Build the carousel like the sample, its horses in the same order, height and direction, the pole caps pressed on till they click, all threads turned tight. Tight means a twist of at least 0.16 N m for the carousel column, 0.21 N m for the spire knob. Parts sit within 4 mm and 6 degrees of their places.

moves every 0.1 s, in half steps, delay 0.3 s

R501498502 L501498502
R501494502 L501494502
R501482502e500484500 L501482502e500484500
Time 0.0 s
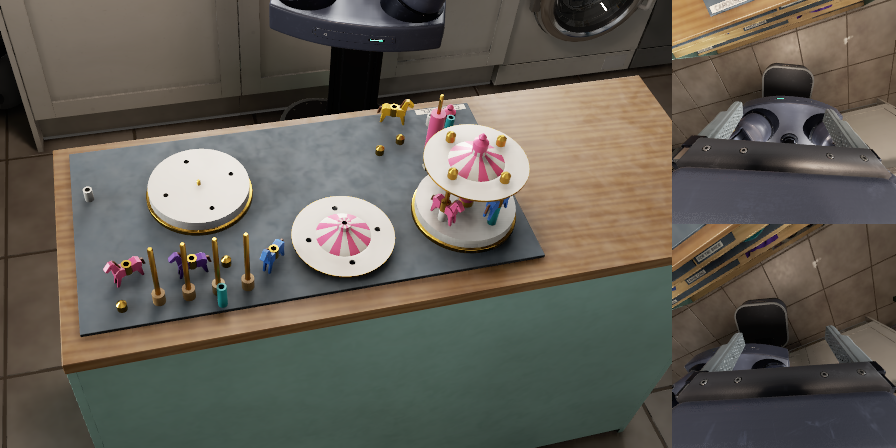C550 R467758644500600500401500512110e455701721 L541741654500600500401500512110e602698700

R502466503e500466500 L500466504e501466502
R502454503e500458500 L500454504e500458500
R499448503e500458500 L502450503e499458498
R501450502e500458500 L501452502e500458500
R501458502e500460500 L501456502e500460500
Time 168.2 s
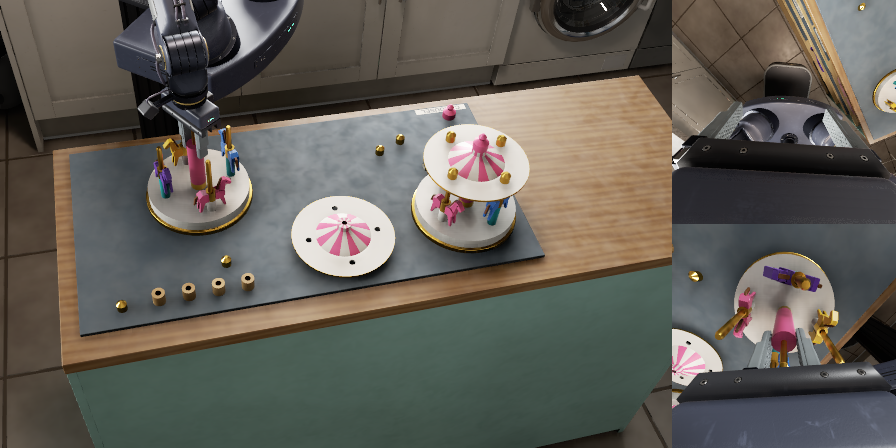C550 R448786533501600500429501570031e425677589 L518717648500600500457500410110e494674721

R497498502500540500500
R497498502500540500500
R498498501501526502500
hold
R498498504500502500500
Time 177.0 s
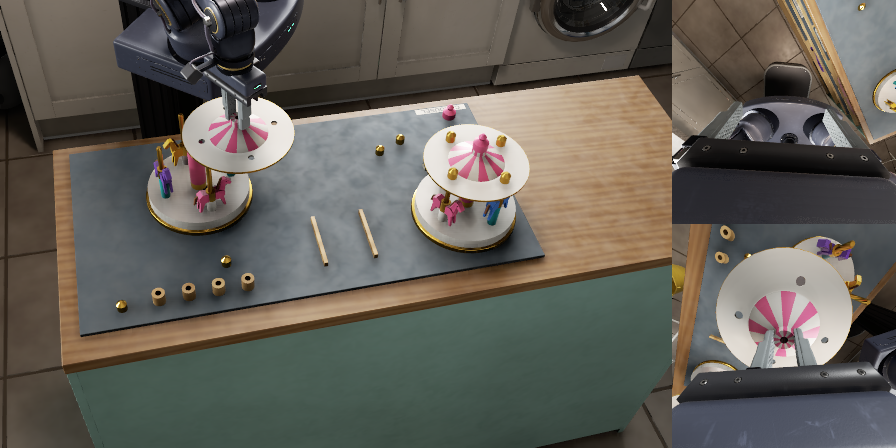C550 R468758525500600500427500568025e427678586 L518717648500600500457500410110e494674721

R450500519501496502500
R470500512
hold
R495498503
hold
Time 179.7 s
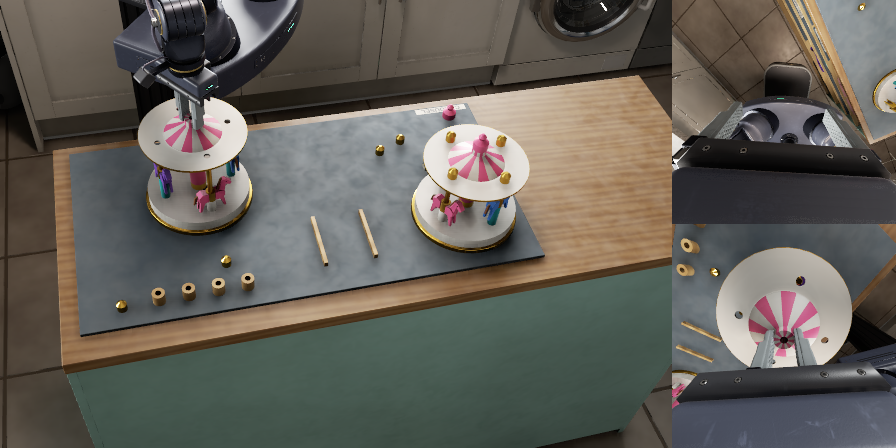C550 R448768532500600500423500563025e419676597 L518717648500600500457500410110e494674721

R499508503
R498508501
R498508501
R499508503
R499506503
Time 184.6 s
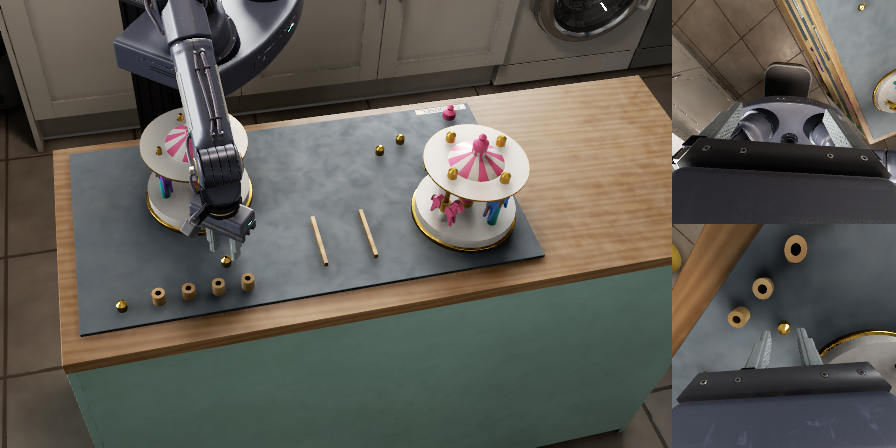C550 R465810489500600500410500545034e445705550 L518717648500600500457500410110e494674721

R498516501
R499506503
hold
hold
R499496503500500500466
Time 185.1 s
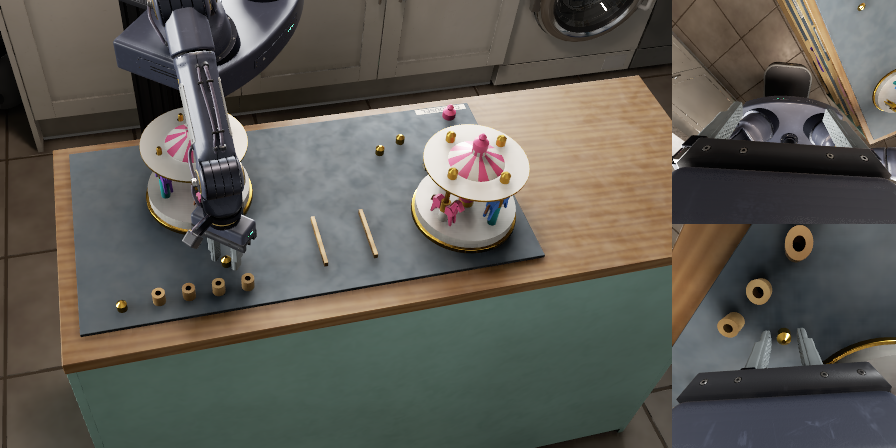C550 R466817489500600499410500545034e446709547 L518717648500600500457500410110e494674721

hold
R498498501
hold
hold
hold
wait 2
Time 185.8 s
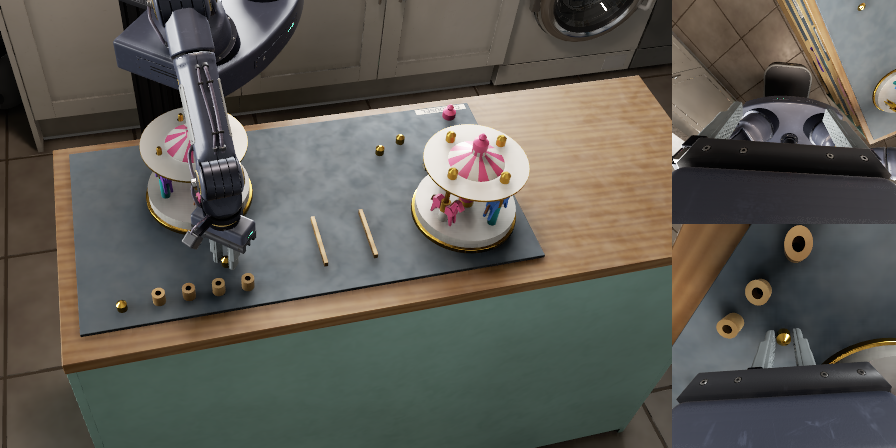C550 R465817489500600499411500545018e446709547 L518717648500600500457500410110e494674721

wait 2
R499486503
R499472503
R499450503
R499430503
R499414503
R498404508500496500500
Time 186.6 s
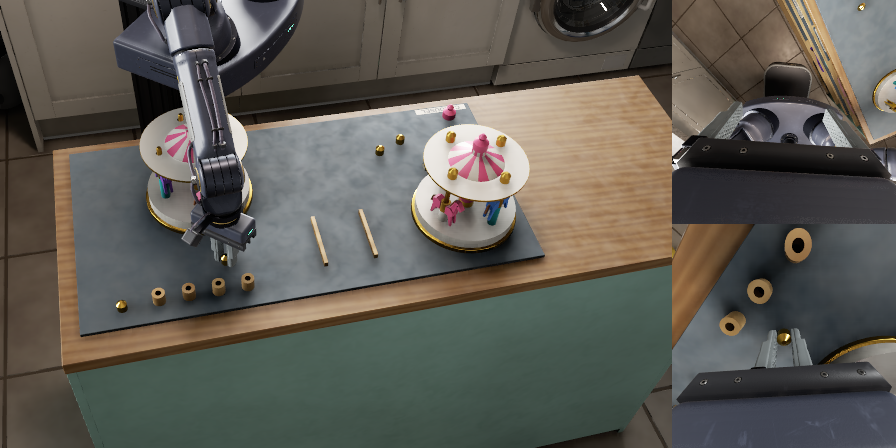C550 R465814489500600499410500545018e446707548 L518717648500600500457500410110e494674721

R491400524500484500500
R487398543500470500500
R479406569500452500500
R472412588501436502500
R469426594501432502500
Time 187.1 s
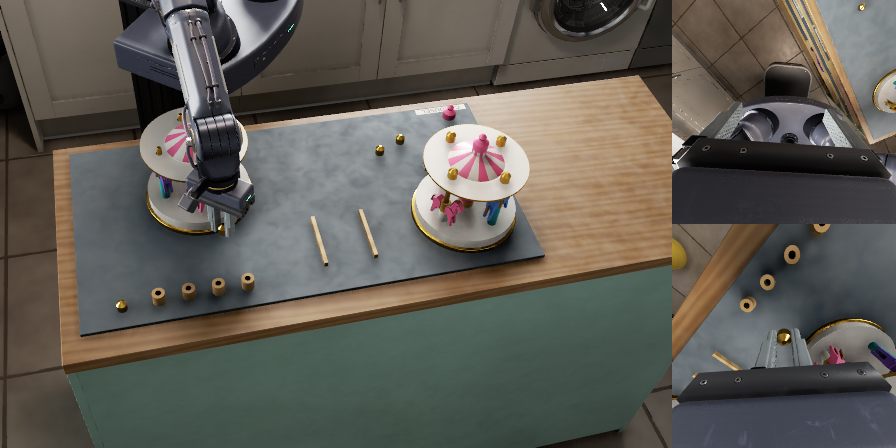C550 R465791491500600499408500540018e442696557 L519717648500600501457500410110e494674721

R473448587502438499500
R482472563502454499500
R487488541501472502500
R493498519501488502500
hold
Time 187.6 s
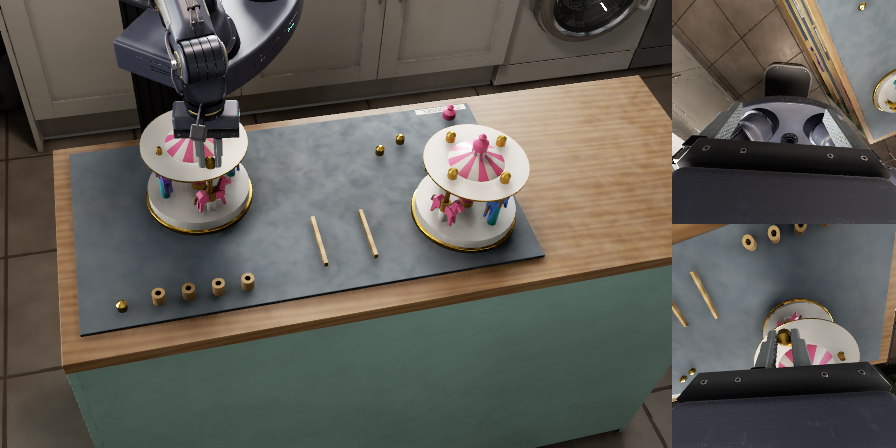C550 R458770512501600499401500487018e429681579 L518717648500600500457500410110e494674721

R499498503
hold
R499498503
hold
R499500503
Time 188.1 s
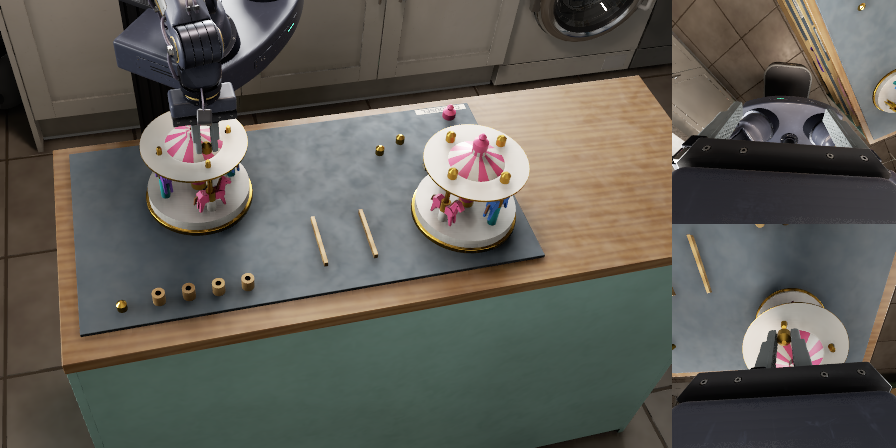C550 R457769517500600499403500474018e427679583 L518717648500600500457500410110e494674721

R499504503
R499506503
R498506501
R498506501
R499508503
R498508504
R498508504
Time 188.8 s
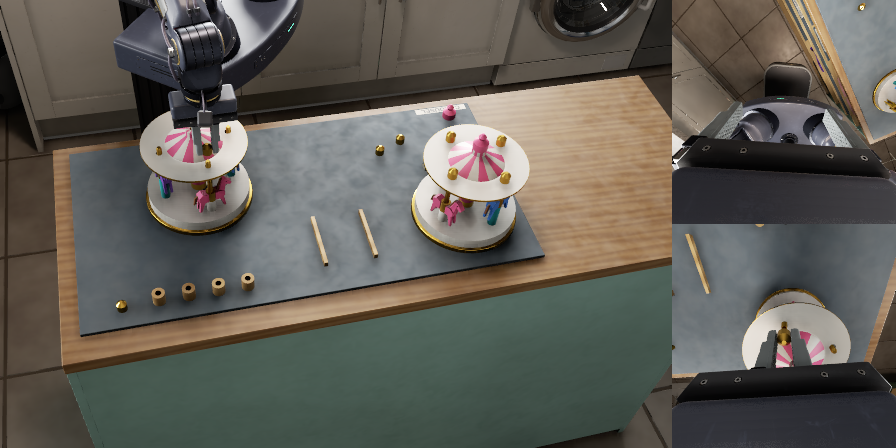C550 R457770517500600499403500474018e427679583 L518717648500600500457500410110e494674721

R499508503
R499508503
R499508503
R498508501
R498508501
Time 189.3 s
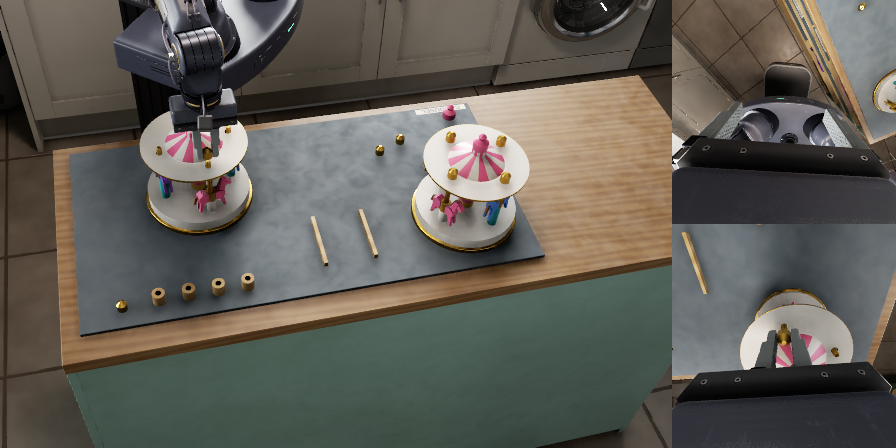C550 R457773517500600499403500474018e428680582 L518717648500600500457500410110e494674721

R499508503
R499510503
R498510504
R498508504
R499508503
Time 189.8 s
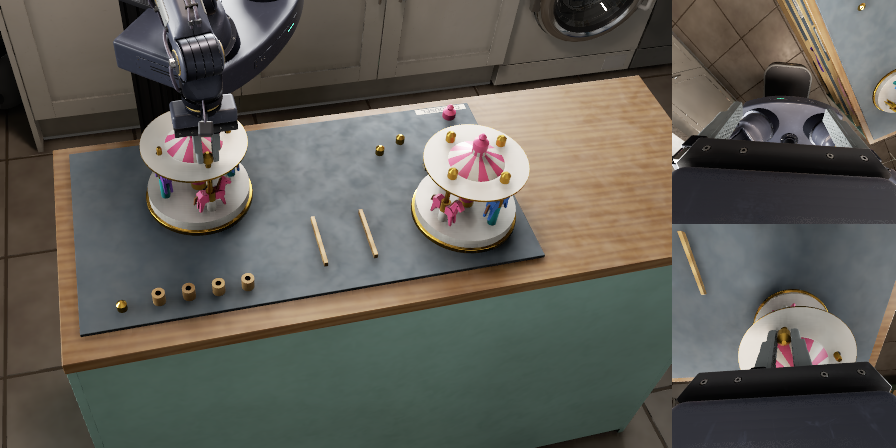C550 R457776517500600499403500474018e428680581 L518717648500600500457500410110e494674721

R499508503
R499510503
R499514503
R498518504
R497520502
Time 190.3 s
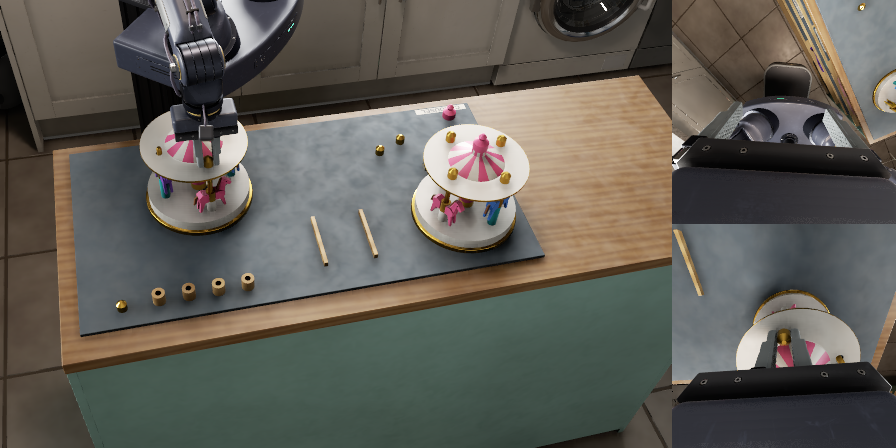C550 R457778517500600499403500474018e429681580 L518717648500600500457500410110e494674721

hold
R498518504
hold
hold
R498512504503500501510
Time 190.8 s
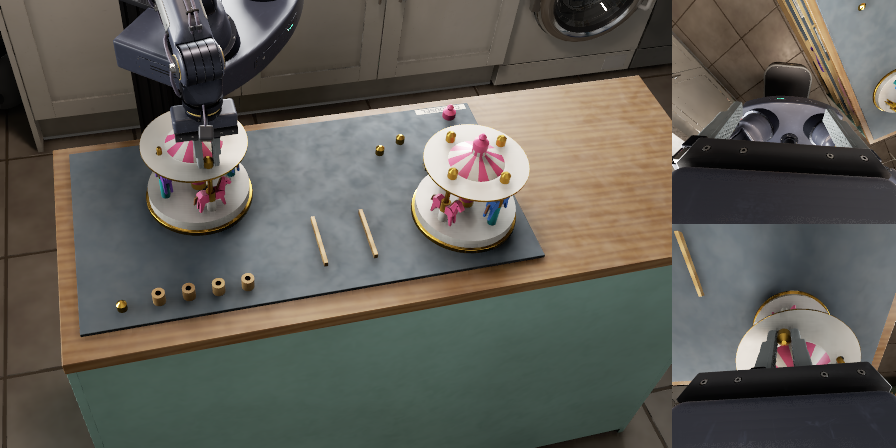C550 R457778517500600498403500474018e429681579 L518717649500600500457500410110e494674721

R498506504
R499504503
hold
hold
hold
hold
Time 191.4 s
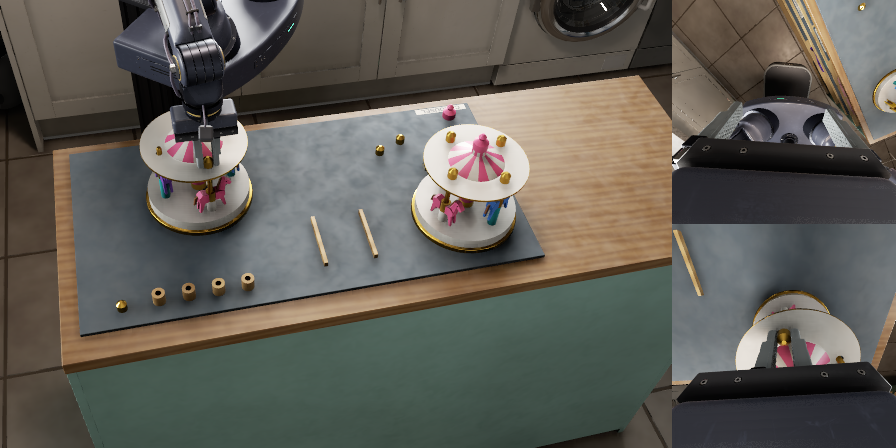C550 R457779517500600499403500474020e429681579 L518717648500600500457500410110e494674721

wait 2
R499482503
R499468503
R499460503
R500462504499500498506
R511478510
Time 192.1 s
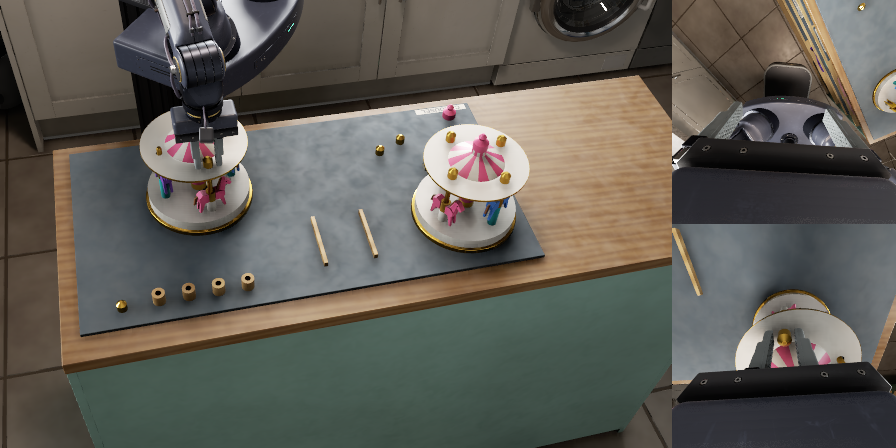C550 R457778517500600500403500474028e429681580 L518717648500600500457500410110e494674721

R528492518
R554498535
R578500551
R596504561
R605510565
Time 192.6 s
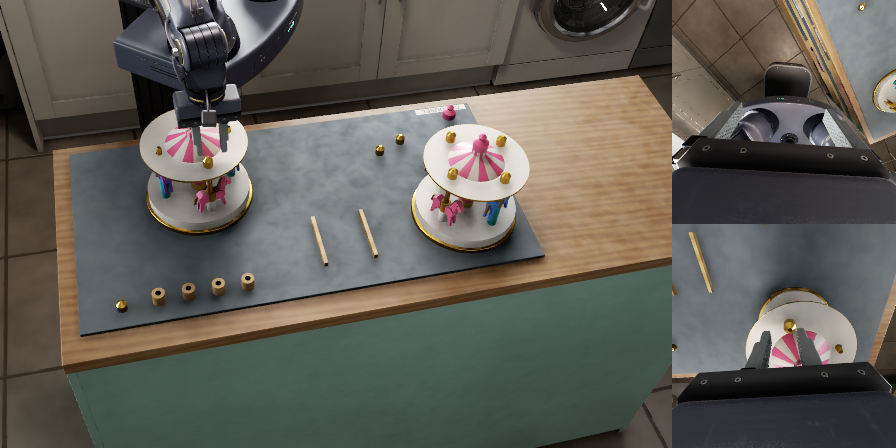C550 R460771519501600499403501474034e428679583 L518717648500600500457500410110e494674721

R605526565
R606542566502502499500
R606554566e556524457
R608562565
R609566567
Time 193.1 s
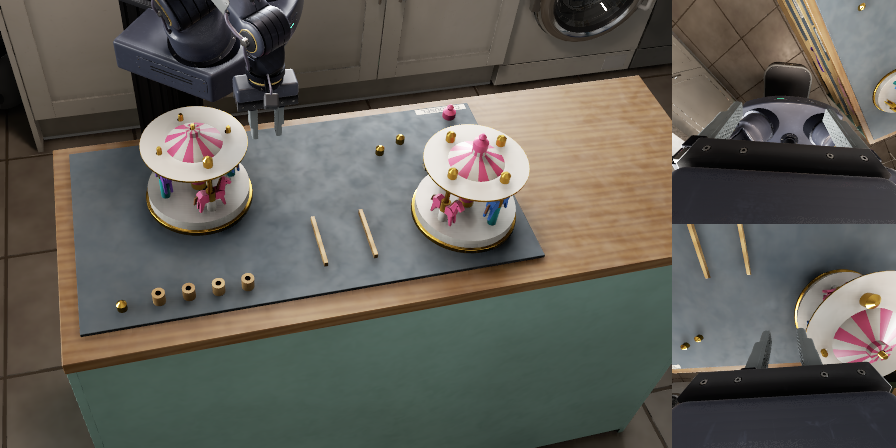C550 R486774534500600499403500474034e432680580 L518717648500600500457500410110e494674721

R606564566499502498500
R607568568
R605566565
R600562561
R589554553
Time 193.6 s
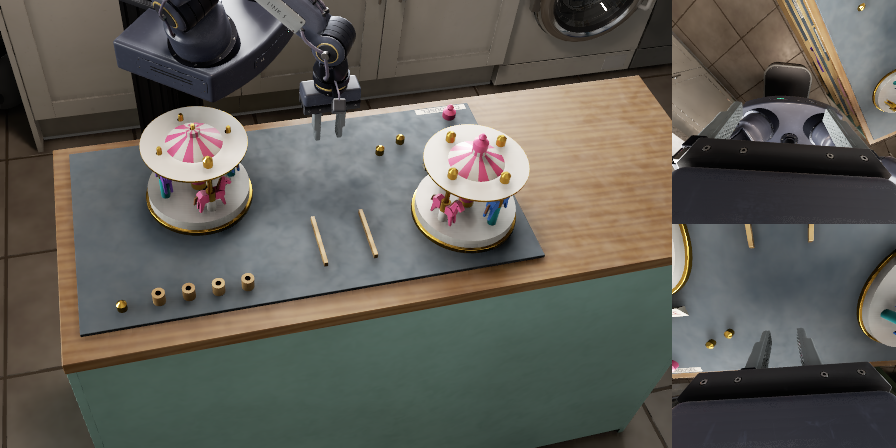C550 R515791552500600500403500476034e453688570 L519717648500600500457500410110e494674721

R561538538500502500500
R538524524
R516510511
hold
hold
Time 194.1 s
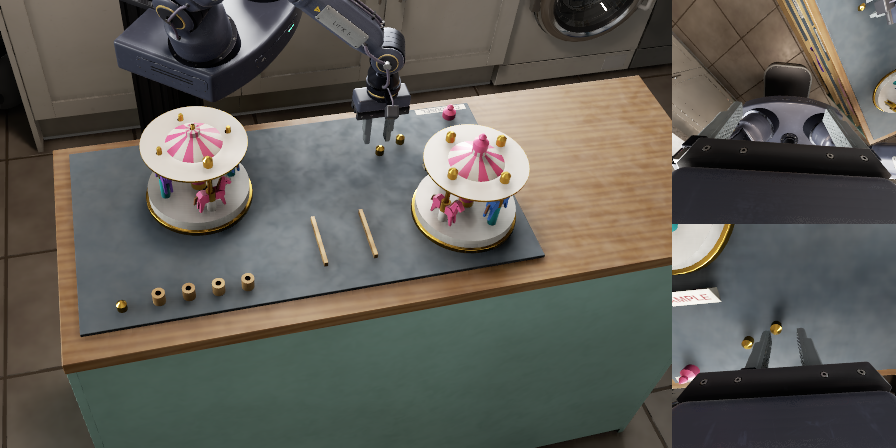C550 R540807567500600500403500477034e478700570 L519717648500600500457500410110e494674721

hold
hold
hold
R498508501
R496518500
R496528500
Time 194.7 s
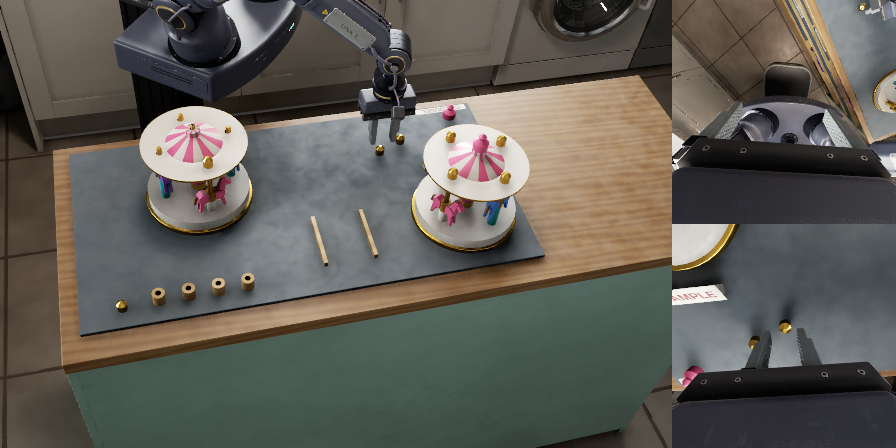C550 R543809568500600500403500477034e481702570 L519717648500600500457500410110e494674721

R497532502e510518489
R497526502
R498516501
R498508501
hold
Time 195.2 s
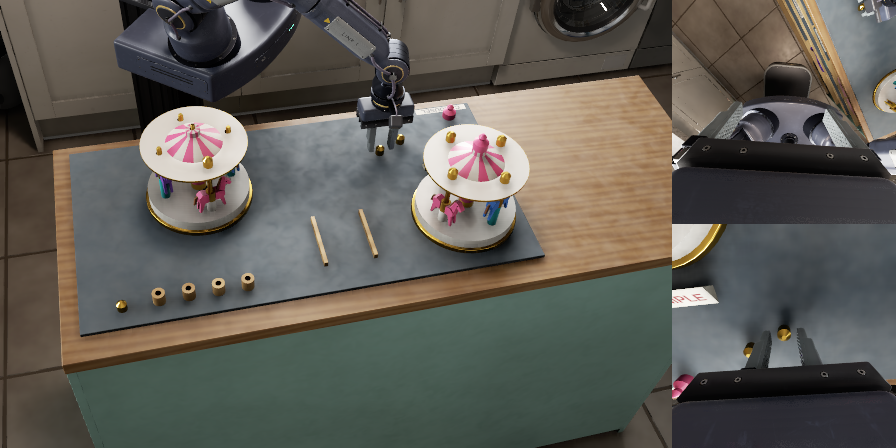C550 R542815568500600500403500477034e483704569 L519717648500600500457500410110e494674721

R498498501
R500498500500500500466
hold
R498498501
hold
hold
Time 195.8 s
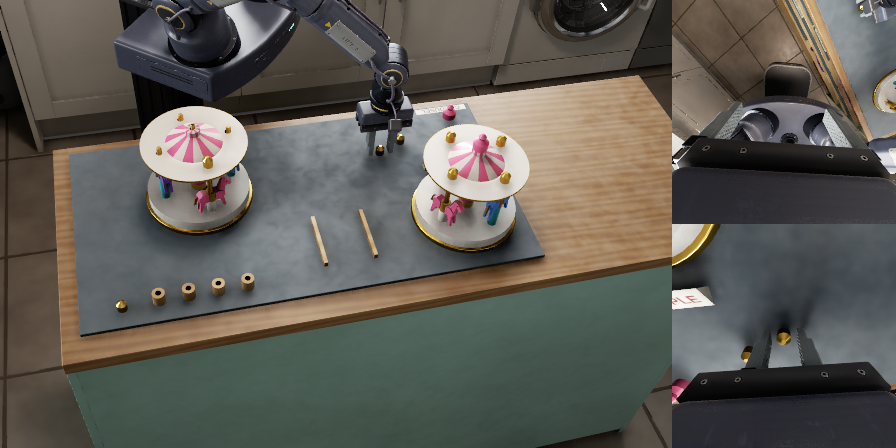C550 R542817568500600500403500477034e484706569 L519717648500600500457500410110e494674721

hold
hold
hold
R497482502499498498500
R493464500499496498500
R475452494500486500500
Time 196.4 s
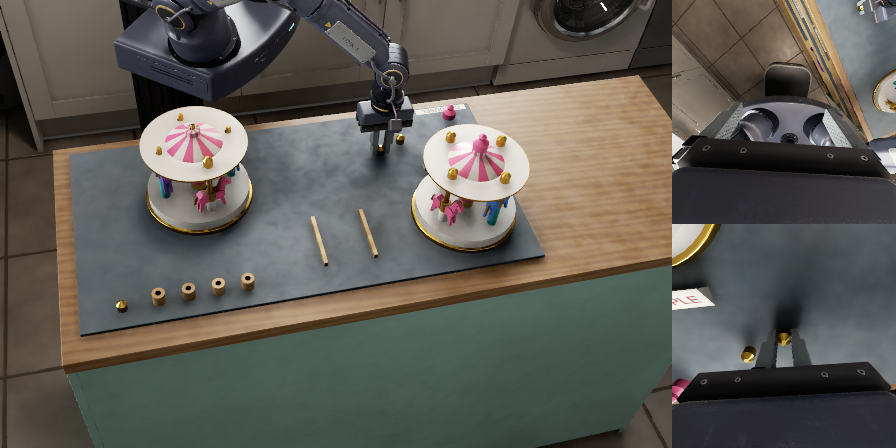C550 R542817568500600500403500477017e484706569 L519717648500600500457500410110e494674721

R454448486501474502500
R426444475500460500500
R406442469500446500500
R394440464500438500500
R388438463501436502500
